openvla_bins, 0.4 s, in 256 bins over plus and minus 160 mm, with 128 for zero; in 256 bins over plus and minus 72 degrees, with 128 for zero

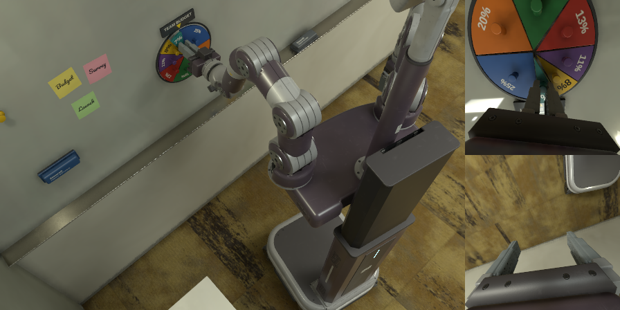R 627 -286 1747, 6 52 85, -87 45 -21, 94. L -153 -348 1432, -66 -62 42, -74 44 -51, 14. Base. Camera 2237, -6 -51 -86

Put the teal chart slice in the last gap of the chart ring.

128 128 128 128 128 128 255 124 126 132 128 128 128 36 128 128 128
